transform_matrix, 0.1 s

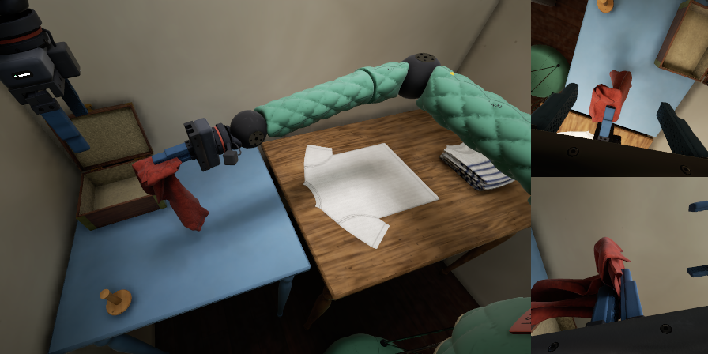R 776 257 1164, 21 98 -4, -3 5 100, 5. L 795 344 1287, 0 -1 -100, 98 -21 0, 95. Base. Camera 357 311 1522, 51 -42 -75, -64 -77 0
right matrix: -0.977 -0.032 0.211 0.776 0.210 0.051 0.976 0.257 -0.042 0.998 -0.043 1.164; gripper: 0.005
left matrix: 0.208 0.978 0.001 0.795 0.978 -0.208 -0.006 0.344 -0.005 0.002 -1.000 1.287; gripper: 0.095
base: 0.000 0.000 0.000

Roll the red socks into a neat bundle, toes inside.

right matrix: -0.910 -0.354 0.215 0.778 0.181 0.126 0.975 0.258 -0.372 0.927 -0.050 1.158; gripper: 0.000
left matrix: 0.208 0.978 0.001 0.795 0.978 -0.208 -0.005 0.343 -0.005 0.002 -1.000 1.287
